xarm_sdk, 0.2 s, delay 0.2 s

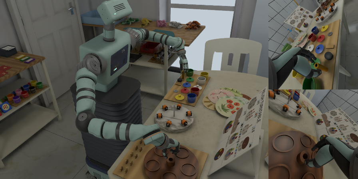R 570 -343 836, 0 0 -100, 61 79 0, 21, tips 13 16 104, 12 63 106, 5 37 62. L 357 451 826, 0 0 -100, -79 62 0, 32, tips 13 -18 104, 20 -62 105, 5 -62 105. Base. Camera 819 -1021 1637, -44 72 -53, 87 48 -7
right.set_servo_cartesian([569.6, -343.0, 835.7, 179.9, 0.1, 142.1])
right.set_gripper_position(224)
right.move_thumb(13.1, 15.8, 104.5)
right.move_index(12.4, 62.6, 105.5)
right.move_middle(5.1, 36.6, 62.0)
left.set_servo_cartesian([357.4, 450.7, 826.3, 179.9, -0.1, -128.0])
left.set_gripper_position(334)
left.move_thumb(12.8, -17.5, 104.1)
left.move_index(19.9, -61.7, 105.0)
left.move_middle(5.5, -61.9, 105.3)
base.move(0.0, 0.0, 0.0)

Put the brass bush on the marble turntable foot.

right.set_servo_cartesian([569.6, -342.9, 835.7, 179.8, 0.1, 142.1])
right.set_gripper_position(230)
right.move_thumb(13.2, 15.6, 104.5)
right.move_index(12.3, 62.2, 105.5)
right.move_middle(5.5, 36.2, 62.3)
left.set_servo_cartesian([357.3, 451.4, 814.9, 179.9, -0.1, -128.0])
left.set_gripper_position(337)
left.move_thumb(12.9, -17.6, 104.2)
left.move_index(19.9, -61.1, 104.9)
left.move_middle(5.5, -62.1, 105.4)
base.move(-0.1, 0.1, 0.0)
